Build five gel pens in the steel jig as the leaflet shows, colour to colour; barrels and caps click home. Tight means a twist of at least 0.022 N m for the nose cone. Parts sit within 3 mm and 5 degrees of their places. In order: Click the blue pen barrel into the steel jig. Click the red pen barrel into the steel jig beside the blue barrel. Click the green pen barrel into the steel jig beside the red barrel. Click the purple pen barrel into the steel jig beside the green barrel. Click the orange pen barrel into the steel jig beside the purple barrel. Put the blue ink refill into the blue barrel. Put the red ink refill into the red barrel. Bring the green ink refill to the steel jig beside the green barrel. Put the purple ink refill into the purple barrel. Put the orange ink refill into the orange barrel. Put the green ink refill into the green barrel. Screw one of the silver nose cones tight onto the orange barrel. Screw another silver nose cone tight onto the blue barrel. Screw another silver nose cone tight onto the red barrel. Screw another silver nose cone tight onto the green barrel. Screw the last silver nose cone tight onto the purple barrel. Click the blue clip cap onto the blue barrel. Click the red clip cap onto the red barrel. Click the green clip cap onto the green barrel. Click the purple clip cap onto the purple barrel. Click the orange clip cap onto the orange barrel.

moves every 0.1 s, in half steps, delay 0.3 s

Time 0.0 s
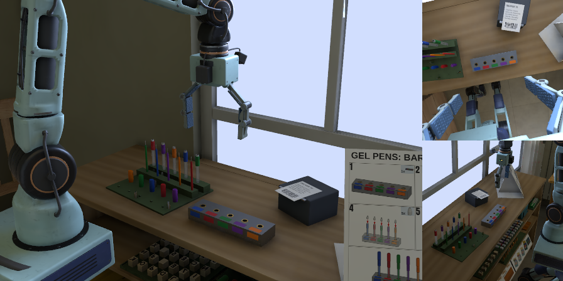C520 R501594519500600500584500445138e429503473

hold
R499502507
R495506517
R488512539
R480518561
R474524580500502500500
R473528590500504500460
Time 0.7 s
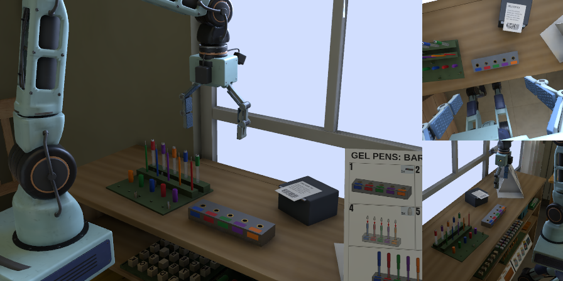C520 R500595521500600500584500445138e429503474

R470530596500506500460
R470530596501508499460
R470530596503508500460
R470530598503508500460
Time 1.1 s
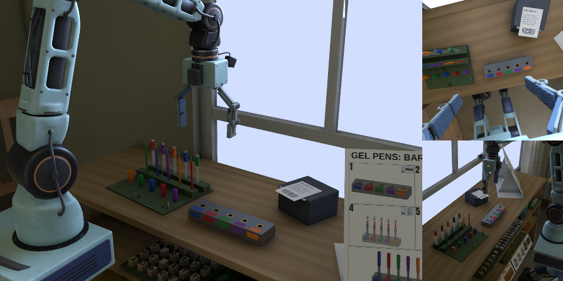C520 R494600539500600499582500443135e433504480

R470532598500508500460
R469530597500508500460
R470530596503508500460
R471532594503508500462
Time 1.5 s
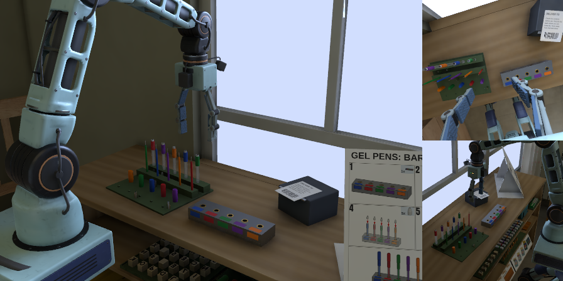C520 R488607560500600499579500438083e439508491

R474538586501506499500
R477544574501504499500
R484542551
R494532524503502500500
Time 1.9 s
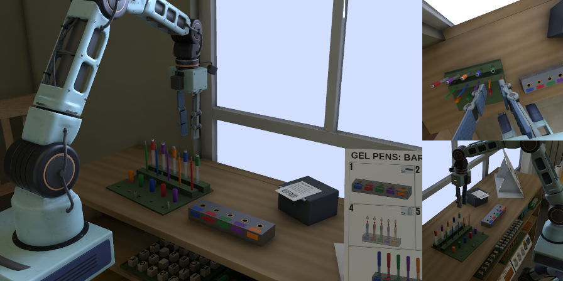C520 R481614581500600499575500434025e444515505

R499520507
R500508500
hold
hold
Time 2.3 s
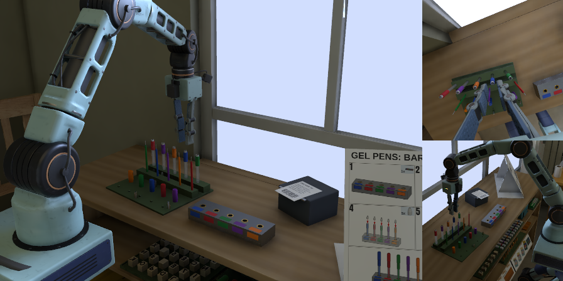C520 R478622590500600499573500432023e445521515

R501512499
R500530497
R499550499
R500560500
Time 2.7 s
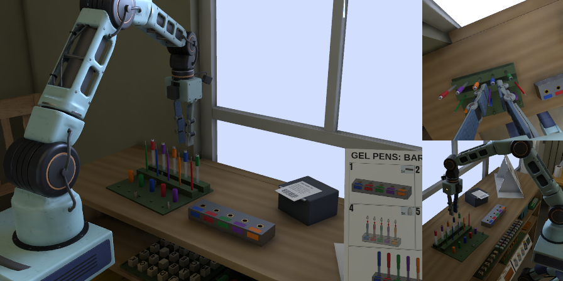C520 R478623590500600500573500432023e445521515

R500550500
R500532500
R500514500
hold
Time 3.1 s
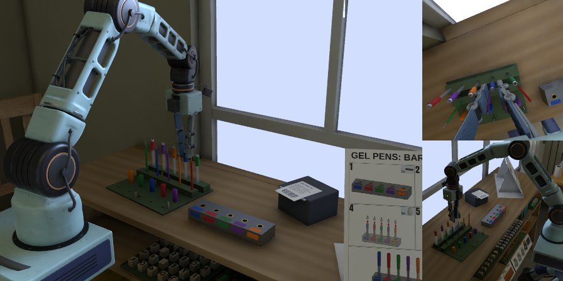C520 R478634590500600500573500432023e447524517

hold
R500498500500500500477
hold
hold
hold
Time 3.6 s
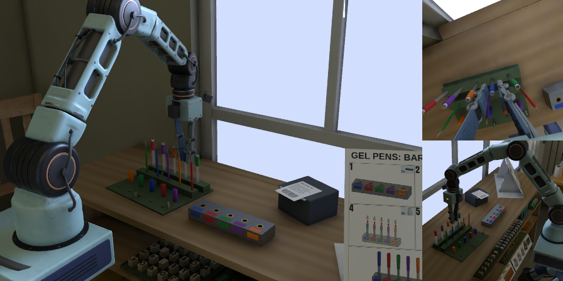C520 R478636590500600500573500432023e448525518

hold
hold
hold
hold
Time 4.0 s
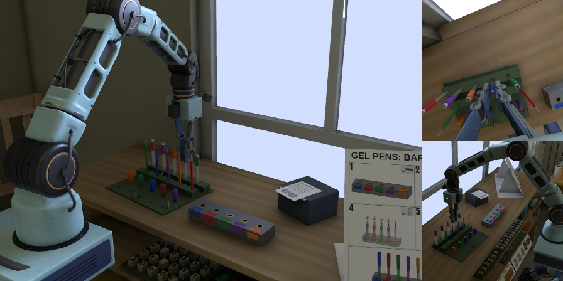C520 R478636590500600500573500432012e448525518

R500492500
R500478500
R500456500
R500436500
R500412500
